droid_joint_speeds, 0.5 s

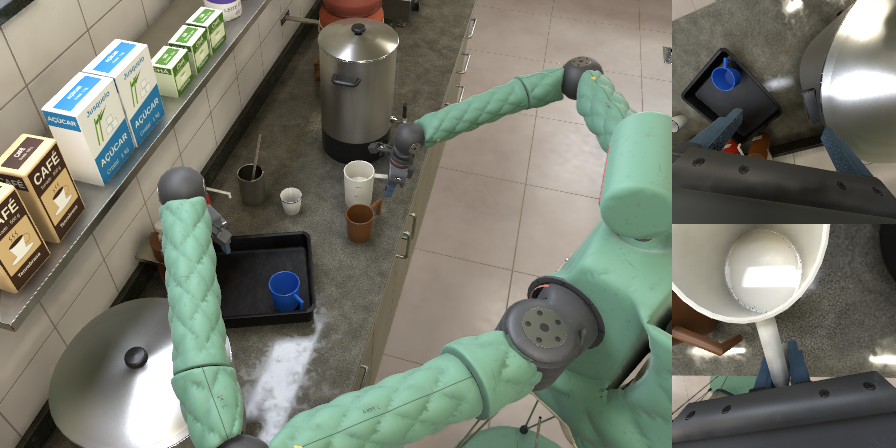R joints 86 42 -100 108 -103 67 26, 761 -114 957, 15 14 -98, 68 -74 0, 14. L joints 97 77 -79 107 96 -106 30, 665 557 1263, 0 0 -100, 0 100 0, 110. Torso joints 759. Camera -119 886 2257, 50 -45 -74, -67 -74 0

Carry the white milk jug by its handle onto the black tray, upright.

[0.05, 0.01, 0.04, 0.03, 0.05, 0.05, 0.00, 1.00, 0.00, 0.00, 0.00, 0.00, 0.00, 0.00, 0.00, 0.00, 0.000]
